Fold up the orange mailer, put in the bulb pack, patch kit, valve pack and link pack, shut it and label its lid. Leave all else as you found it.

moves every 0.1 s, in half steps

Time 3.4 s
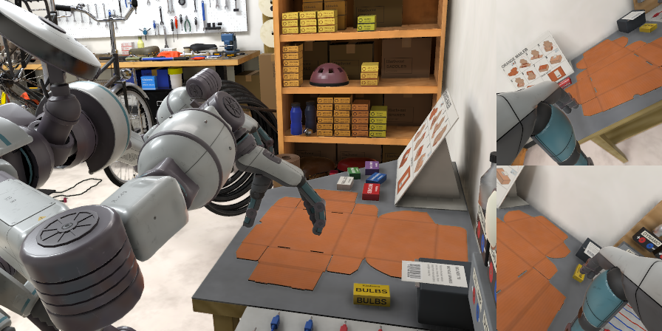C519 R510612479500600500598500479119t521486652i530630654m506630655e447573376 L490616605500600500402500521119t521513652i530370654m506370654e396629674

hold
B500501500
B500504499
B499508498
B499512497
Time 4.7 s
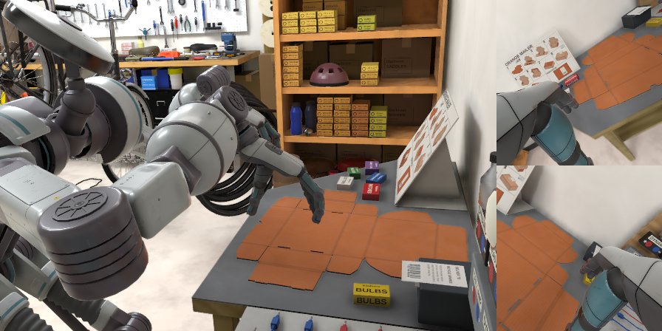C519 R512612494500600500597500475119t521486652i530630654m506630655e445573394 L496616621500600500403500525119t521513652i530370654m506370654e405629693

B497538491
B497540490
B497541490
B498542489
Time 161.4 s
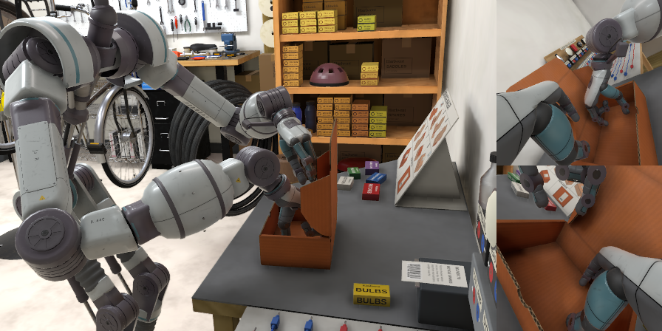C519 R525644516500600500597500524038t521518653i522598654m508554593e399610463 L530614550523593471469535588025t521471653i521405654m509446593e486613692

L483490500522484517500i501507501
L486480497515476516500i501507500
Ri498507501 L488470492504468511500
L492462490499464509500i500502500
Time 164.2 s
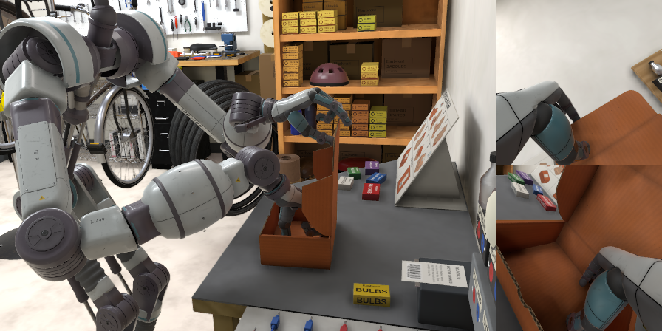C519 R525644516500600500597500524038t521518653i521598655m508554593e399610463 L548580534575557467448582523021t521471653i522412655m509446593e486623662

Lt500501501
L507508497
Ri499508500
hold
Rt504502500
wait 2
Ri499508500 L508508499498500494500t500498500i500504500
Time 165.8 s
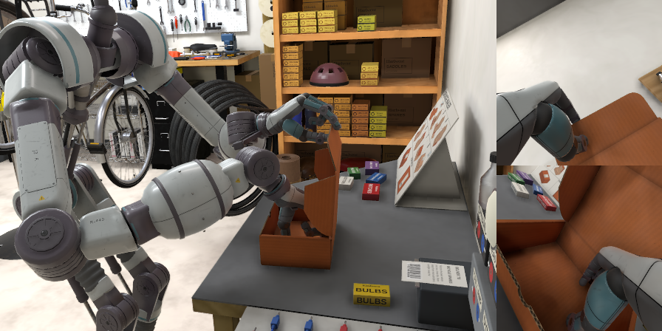C519 R525644516501600500597499524038t521518653i522598654m508554593e399610463 L545580535584540463463592516003t522460652i524427652m509446590e479628666

Rt504502501 L490512502t502474491i504522492m500500496
L487512501499500496500i503518493m500500496
Rt503502501 L487514501i503520493m500500496
L484524502502500506500t501477491i503521491m500500496
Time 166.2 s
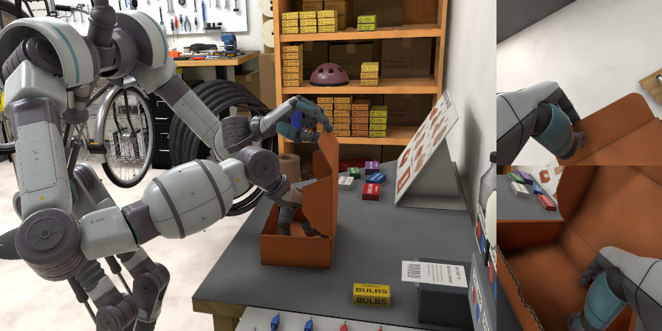C519 R525644516500600500597500524038t521518653i522599654m508554593e399610463 L541581536585538462465593515000t523454650i526431652m509446584e476630667

L482534503508500514500t502477491i504522491m500500496e492504507
Ri498507500 L485544500511500522500i504524490m500500496e497502503
L493554499512500525500t501487495i503519493m500500498e499500503
Rt504501501 L490562497512502523500t499498499i496509496m500500501e492506501
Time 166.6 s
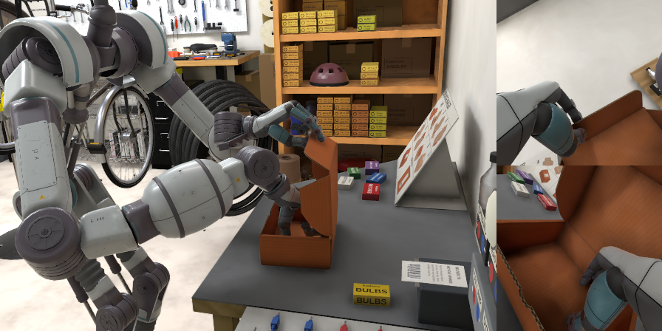C519 R525644516500600500597500524038t521518653i521599654m508554593e399610463 L536586537580549464455587519000t524448649i529430653m509446580e475631667

L489562500510500520500t498503500i496500499m500500503e486510508
Ri499507501 L498562501507500512500t500502500i499499500e483510511
L513558499i499499500m500500501e486508512
Rt504500501 L526560496t501499499i500502499e489506511
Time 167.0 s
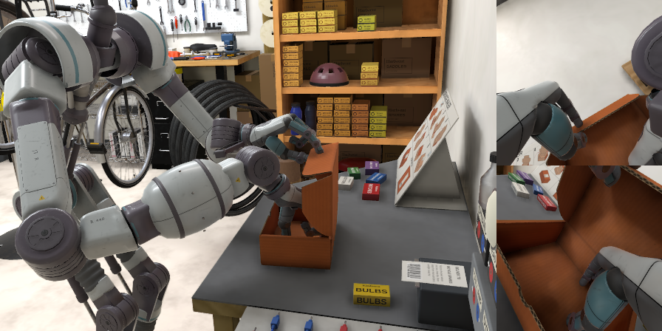C519 R525644516500600500597500524037t521519654i521599655m508554593e399610463 L534596537576555465449583522002t522455651i524420655m509446583e472633669

L530558494t501500499i500505498e492504507
Ri500506500 L526544496t500507500i499504498m500500503
Lt500514501i499501498m500500506
Rt504500500 Lt499515503i498494500m500500504
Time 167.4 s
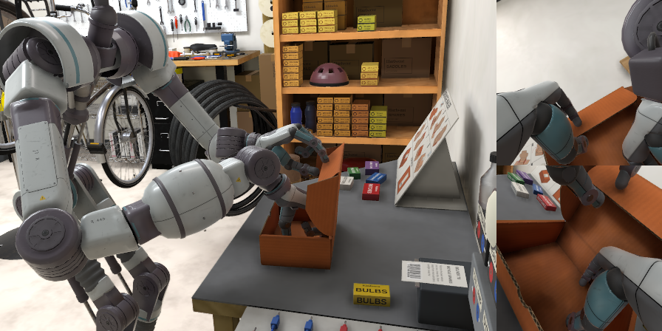C519 R525644516500600500597500524038t521518654i521598655m508554593e399610463 L537602537576556466449583522008t522462651i523419653m509446586e471633670

Li498492500m500500503
Ri499507500 Li498493501m500500503
hold
Li499498501m500499504
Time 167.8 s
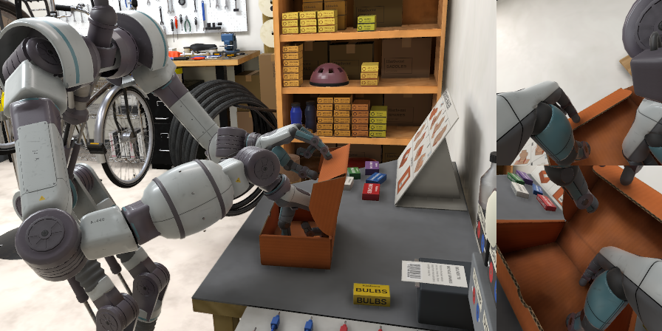C519 R525644516500600500597500524038t521518653i521598655m508554593e399610463 L537602537575556466448583523024t521472653i522408655m509446590e471633670

hold
Li499502500
hold
Ri499507500 L486500501i500504500
L451488511
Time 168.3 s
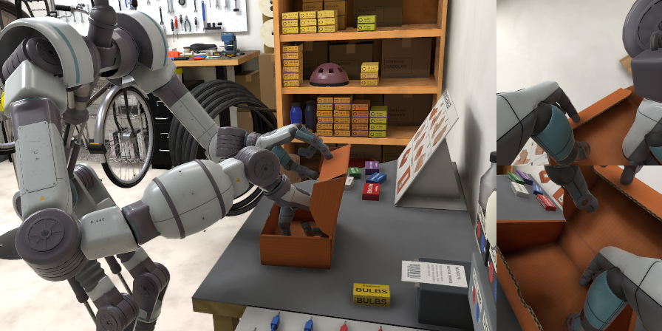C519 R526644516500600500597500524038t521518653i521598655m508554593e399610463 L536602537575557466448582523025t521472653i522408655m509446593e470633670

L429484518502504506500i500504499e482508514
L435490522506510510500i500504499e496496527
L457498522511516517500e516480539
L475506523515520522500e529468546
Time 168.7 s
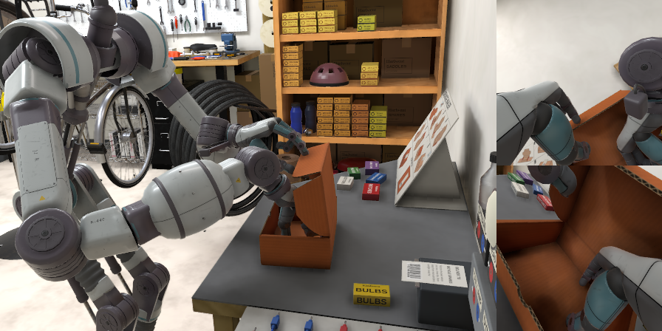C519 R525644516500600500597500524038t521518653i521598654m508554593e399610463 L522599542570562464445578529023t521472653i522410654m509446593e469633675

R496520501 L485508521516524524500
R493482503 L487514522517526526500
R491444504t503499500 L488512524517524526500
R488410503t499499500i500499500 L488508529514520525500
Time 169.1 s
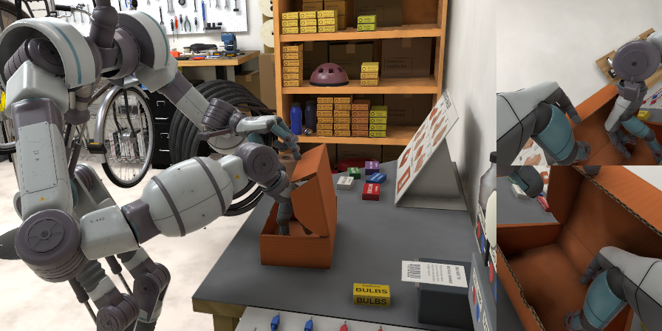C519 R525642516500600500597500523040t524519654i521604655m508554593e399609461 L519601546555574462440567544023t521472653i522411654m509446593e476625685

R464410508t497499500i500495500 L492508551517512527500e536442557
R436424513i501494500 L502514579522504532500i500501500e533434571
R410442512 L515514602524496533500e527432578
R396458503500502500500 L519518611523488532500i500500501e516438578
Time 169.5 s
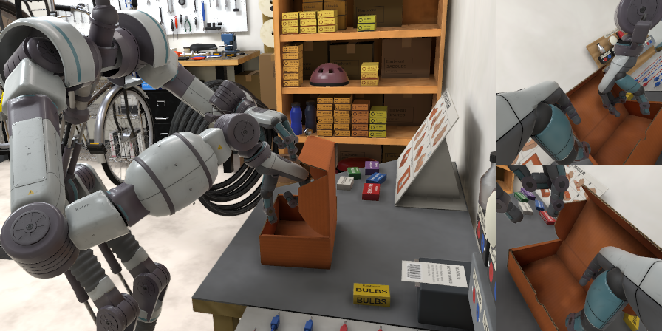C519 R514624518501600500597499523039t522517654i521599655m508554593e394603456 L518604561534589471430545556022t521472653i522412654m509446593e482613698

R407468466502504495500 L523514611523484530500e511440571
R429478419503506490500 L523514611523482530500e506438569
R449482378503508486500 L519512585518486523500
R460484363505510485500e366414450 L511506543512492513500
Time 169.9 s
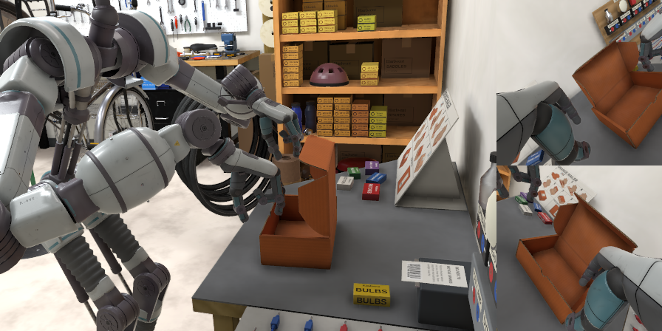C519 R499618505508600501598492519039t522517654i521599655m508554593e371594447 L521606583519597486418524553023t521472653i522412655m509446593e483601713

R468482362504508483500e374402456 L504504509
R475474363504504483500
R485462366504496483500
R493450369504488483500
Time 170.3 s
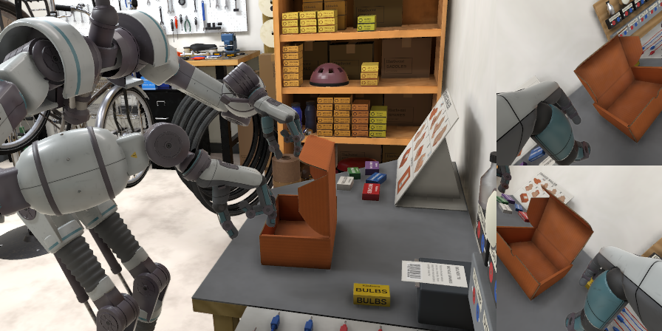C519 R494612478520598504597480516039t522517654i521599655m508554593e349573439 L521607584517598488417521552023t521472653i522412655m509446593e484601712

R501458400503488486500
R501480450
hold
hold
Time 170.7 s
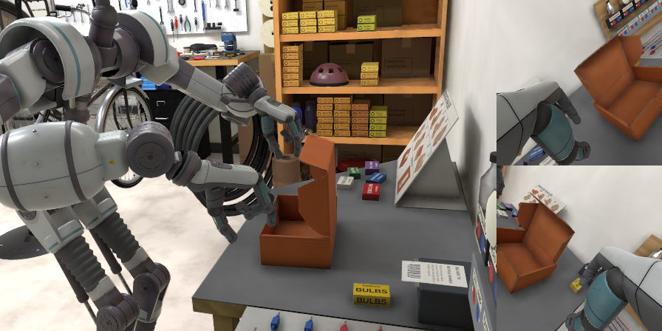C519 R494606465526596506594474521039t522517654i521599655m508554593e344564437 L521607584517598488417521552023t521472653i522412655m509446593e484601712

R501502502
hold
hold
R498502501 L498500501
L496498501
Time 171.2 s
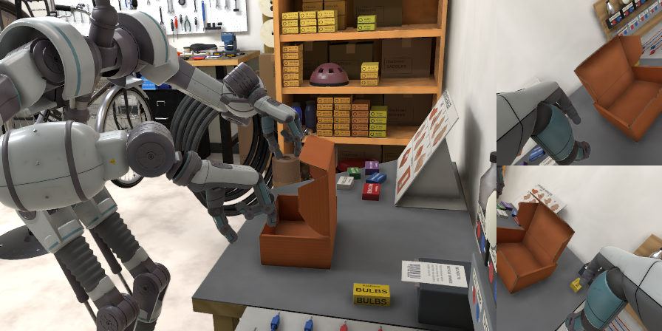C519 R494606465525597506594474521039t522517654i521599655m508554593e344564437 L521607584517598488417521552023t521472653i522412655m509446593e484601712

R496500501 L494496502
L494498502
hold
hold
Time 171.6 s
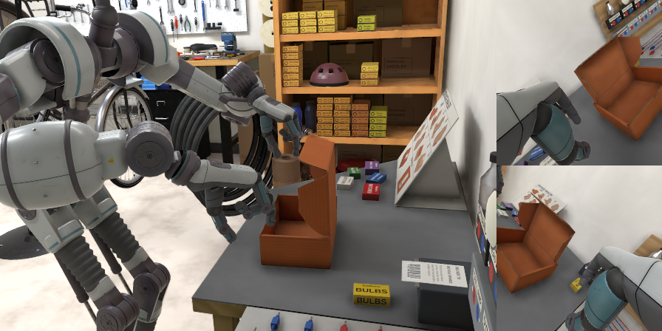C519 R494606465526597506594474521039t522517654i521599655m508554593e344564437 L521606584517598488417521552023t521472653i522412655m509446593e484601713

hold
Lt500501500i500499499
Lt500506501i500492501m499500507
Lt500519502i502480502m498495527
Lt500532501i505467501m497468552
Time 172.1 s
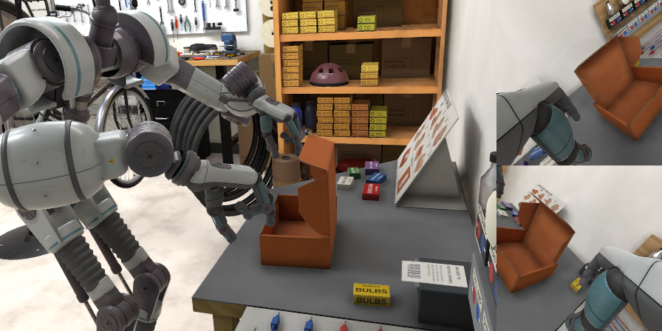C519 R494606465525597506594474521039t522517654i521599655m508554593e344564437 L521606584517598488417521552042t521483655i523398657m507445610e484601713

Lt500534498i504469497m498438553
Lt500524496i503482497m499431533
Li504491498
Lm500479500
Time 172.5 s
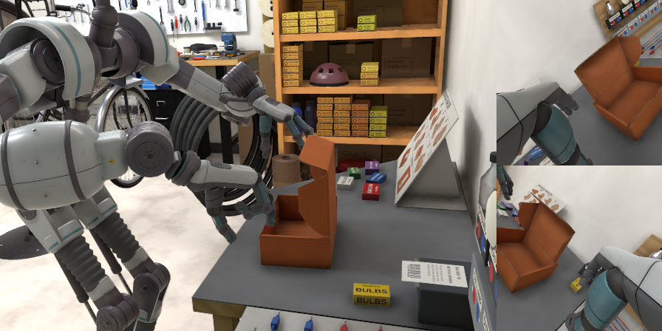C519 R494606465525597506594474521039t522517654i521599655m508554593e344564437 L521606584517598488417521552119t521513652i529373654m506374655e484601713

hold
Lt500501500
hold
hold
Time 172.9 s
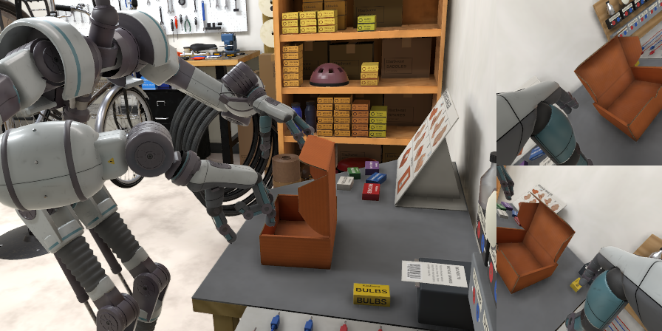C519 R494606465525597506594474521039t522517654i521599655m508554593e344564437 L521606584517598488417521552119t521514652i530370653m506370655e484601713

hold
Rt500496500i501505501m500500506
Rt500487501i503514502m499508529
Rt500478500i505525500m497537553
Rt500479500i504521499m499565552
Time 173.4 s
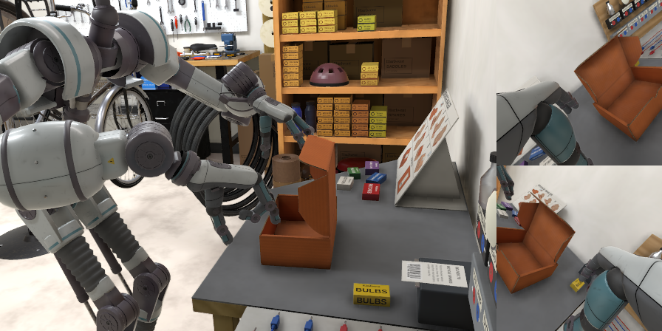C519 R494606465525597506594474521062t522506655i527616656m507559623e344564437 L521606584517598488417521552119t521514652i530370653m506370655e484601713

Rt501486499i502512498m501561532
Rt500490498i503507498m498543508
Rt500493498m499521500
hold
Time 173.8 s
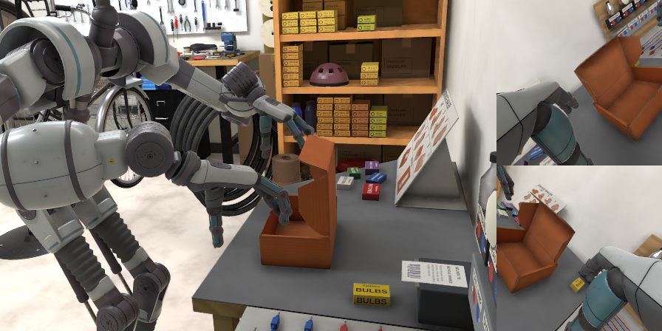C519 R494606465525597506594474521115t522490653i529628654m507623655e344564437 L521606584517598488417521552119t521514652i530370653m506370655e484601713

hold
Rm500501500
hold
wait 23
Rt500508501i500499500m500497500 L551520508501494504500t500493501i500506501m500502499
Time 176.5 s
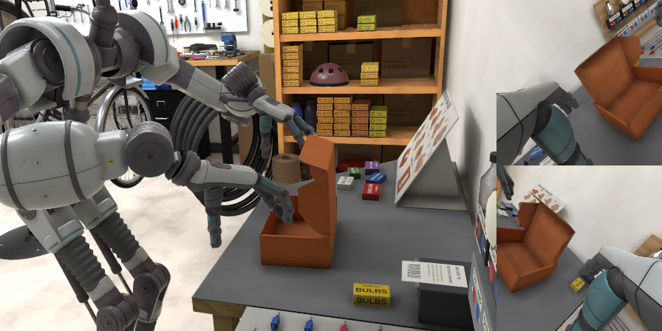C519 R494606465525597506594474521119t522487652i530626655m506630654e344564437 L521606584517598488417521552119t521514652i530371654m506370655e484601713

Rt500511501i500495500m500494500 L599538516503488507500t500489501i500510501m500506499
Rt500513501i500493500m500491500 L632552523504484511500t500487501i500512501m500509500
Rt500512500i500495498m500489500 L632552523504484511500t500489500i500511500m500510500
Rt500511500i500497498m500489500 L630550523504482511500t500489500i500510500m500511500e520496479
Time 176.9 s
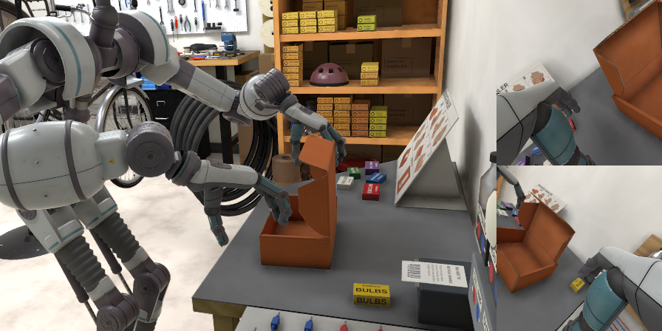C519 R494606465525597506594474521095t522503653i530616655m506619654e344564437 L546617589510599493411512544095t522499653i530385655m506381654e485600711

Rt499511500i500496499m500489500 L628548524506482509500t500494500i500510500m500511500e524496473
Rt499511500i500493500m500489500 L630548523506482509500t500493500i500505500m500511500e525498466
Rt500511500i500490500m500489500 L631552525506482509500t500495500i500505500m500505500e527502459
Rt500511500i500489500m500489500 L632552523504482509500m500505500e529502454
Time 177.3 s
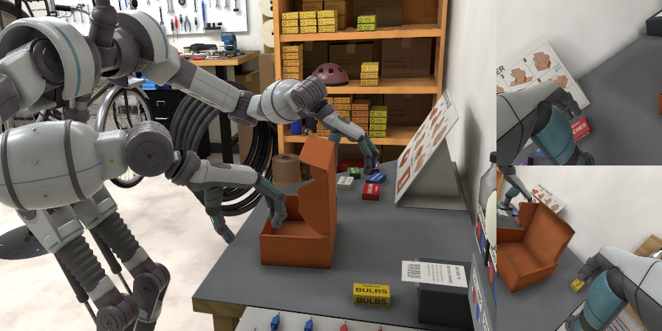C519 R494606465525597506594474521071t521516653i529608655m506605654e344564437 L571627594503600498405504532078t522491653i530394655m506392654e490600704

Rt500509500i500489500m500489500 L623550522506484509500t500496500i500503500m500501500
Rt500502500i500489500m500489500 L579530514t500489500i500507500m500504500
Rt500501500i500495500m500495500 L533512506502496499500t500499500i500501500m500502500
Rt500501500i500495500m500496500 Lt500502500i500499500
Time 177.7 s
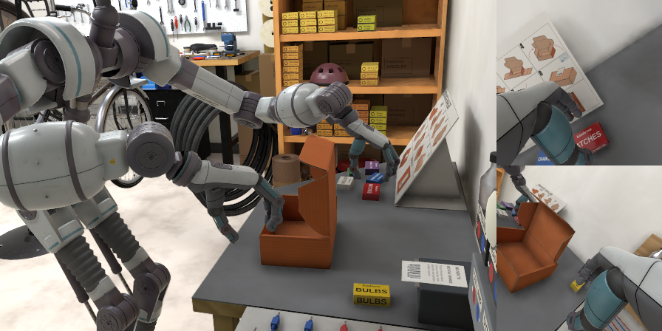C519 R494606465525597506594474521055t521521653i529597655m506595654e344564437 L584632597499600500404499527067t522484653i530399655m506395654e495600698

Rt501500500i500499500m499500500
Rt500504500i500496500m500498500 Lt500503500i500498500
Rt500501500i500498500m500499500
Rt500502500i500498500
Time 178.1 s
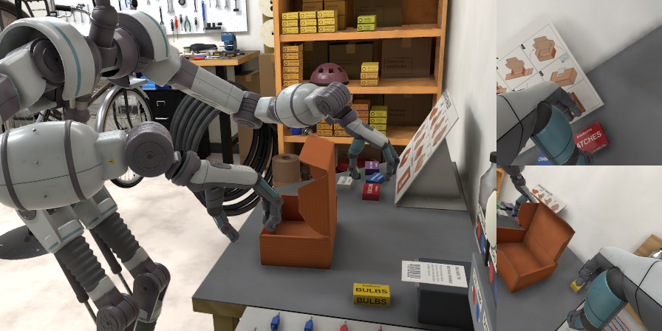C519 R494606465525597506594474521050t522523653i529594655m506593654e344564437 L584632597500600500404500527073t521489653i530395655m506395654e494600698

R502498499t500499500
Rt500499500 L500500500
Rt500499500
hold
hold
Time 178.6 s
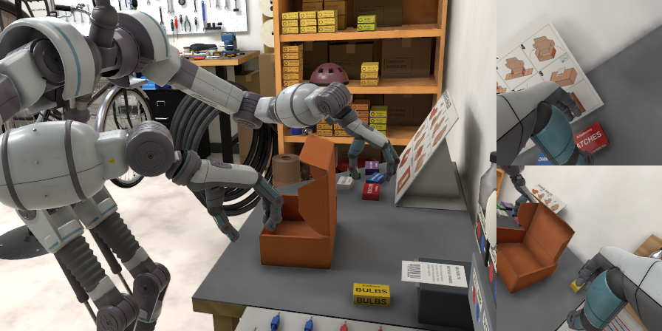C519 R494606465525597506594474521051t521522653i529593655m506593654e344564437 L584632597500600500404500527073t521489653i530395655m506395654e494600698

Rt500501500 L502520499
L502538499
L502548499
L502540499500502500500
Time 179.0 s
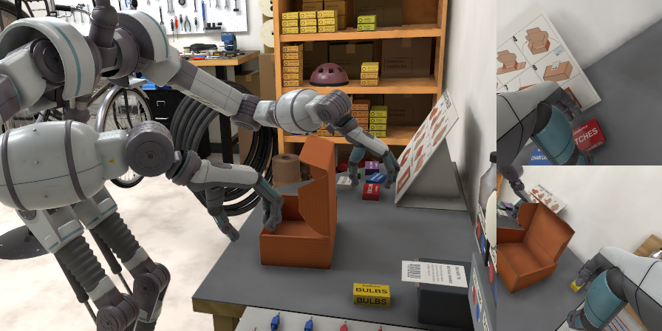C519 R494606465525597506594474521050t521523653i529593655m506593654e344564437 L585639596500600500404500527073t521489653i530395655m506395654e493602697

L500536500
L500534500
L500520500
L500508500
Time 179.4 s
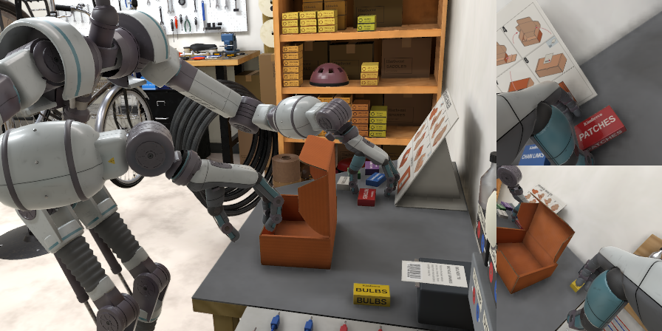C519 R494606465525597506594474521050t521523653i529593655m506593654e344564437 L585644597500600500404500528073t521489653i530395655m506395654e492604697

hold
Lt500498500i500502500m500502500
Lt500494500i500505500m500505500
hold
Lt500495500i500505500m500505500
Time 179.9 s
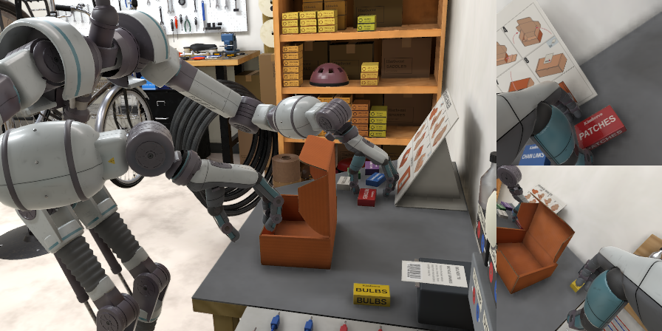C519 R494606465525597506594474521050t521523653i529593655m506593654e344564437 L585644597500600500404500528065t521484653i530400655m506399654e492604697

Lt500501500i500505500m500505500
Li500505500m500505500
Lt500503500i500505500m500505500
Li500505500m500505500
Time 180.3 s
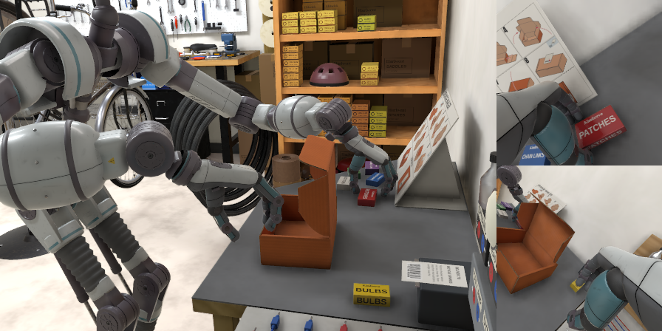C519 R494606465525597506594474521050t521523653i529593655m506593654e344564437 L585644597500600500404500528060t521486653i530405655m506405654e492604697

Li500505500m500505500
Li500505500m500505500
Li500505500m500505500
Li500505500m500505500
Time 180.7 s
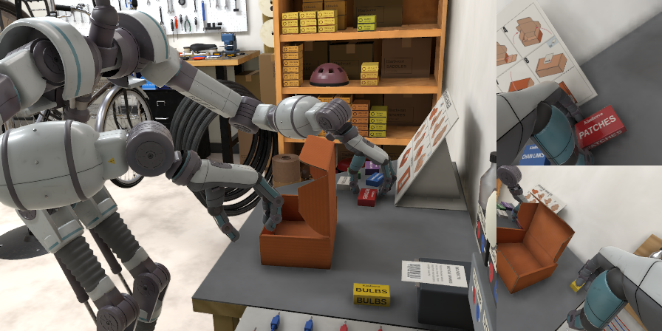C519 R494606465525597506594474521050t521523653i529593655m506593654e344564437 L585644597500600500404500528055t521487653i530411655m506411654e492604697

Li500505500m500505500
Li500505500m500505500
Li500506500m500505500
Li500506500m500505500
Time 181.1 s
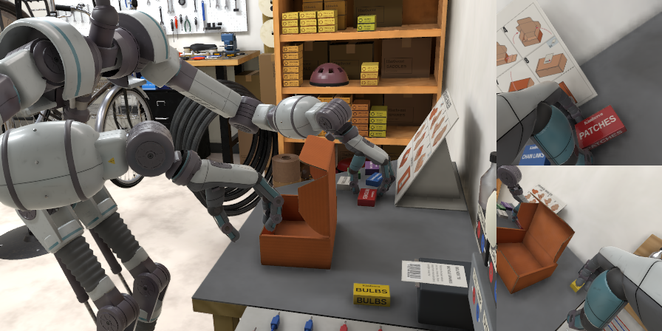C519 R494606465525597506594474521050t521523653i529593655m506593654e344564437 L585644597500600500404500528048t521487653i530418655m506418654e492604697

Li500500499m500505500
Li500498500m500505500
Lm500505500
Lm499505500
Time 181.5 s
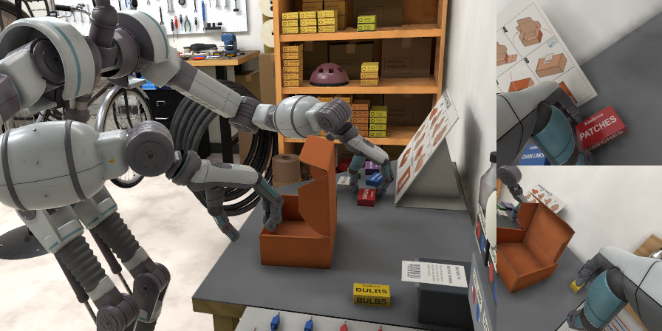C519 R494606465525597506594474521050t521523653i529593655m506593654e344564437 L585644597500600500404500528046t521487653i530417655m506423654e492604697

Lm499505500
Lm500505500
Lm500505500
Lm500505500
